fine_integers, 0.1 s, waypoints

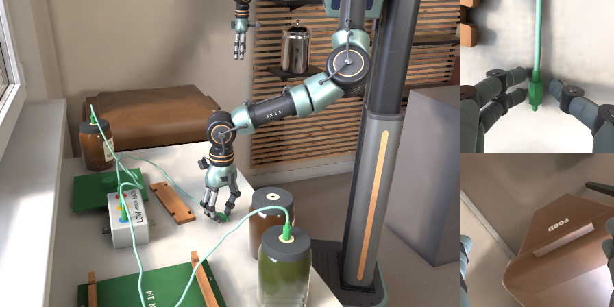R 427 -367 254, 0 0 -100, 0 100 0, 126, tips 0 -75 146, 12 74 147, -12 74 147. L 349 514 17, 0 0 -100, -63 -77 0, 21, tips 0 20 146, 12 -18 147, -12 -18 147. Base. Camera 181 1397 604, 15 -89 -42, -99 -17 1
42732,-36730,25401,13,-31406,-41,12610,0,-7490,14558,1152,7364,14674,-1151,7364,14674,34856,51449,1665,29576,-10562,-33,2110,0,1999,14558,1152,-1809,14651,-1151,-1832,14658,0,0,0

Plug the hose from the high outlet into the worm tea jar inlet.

42811,-36551,25445,9,-31406,-18,12610,0,-7487,14560,1151,7360,14675,-1152,7360,14675,34760,51423,1041,29626,-10407,-87,158,0,1576,14550,1151,-1344,14649,-1152,-1362,14656,12,-2,2
